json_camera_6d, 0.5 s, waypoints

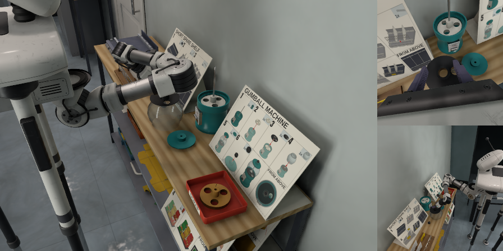R -107 -182 1410, 69 48 54, 21 58 -78, 63. Camera 909, 0 -80 -60
{"arm": {"position": [-0.107, -0.182, 1.410], "rotation": [0.689, -0.657, -0.307, 0.207, 0.585, -0.784], "gripper": 0.063}}

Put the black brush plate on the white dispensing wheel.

{"arm": {"position": [-0.108, -0.141, 1.440], "rotation": [0.694, -0.654, -0.303, 0.208, 0.584, -0.785], "gripper": 0.063}}
